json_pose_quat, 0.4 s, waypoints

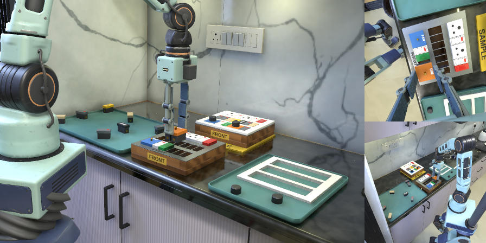R 266 -287 120, 1 0 -100, 89 -46 0, 43. Base. Camera -719 -489 421, 94 18 -28, 19 -98 3
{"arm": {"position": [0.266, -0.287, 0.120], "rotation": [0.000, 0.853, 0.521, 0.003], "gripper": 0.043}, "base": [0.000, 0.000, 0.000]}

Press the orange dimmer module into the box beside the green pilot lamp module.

{"arm": {"position": [0.266, -0.288, 0.104], "rotation": [-0.002, 0.853, 0.521, -0.001], "gripper": 0.033}}
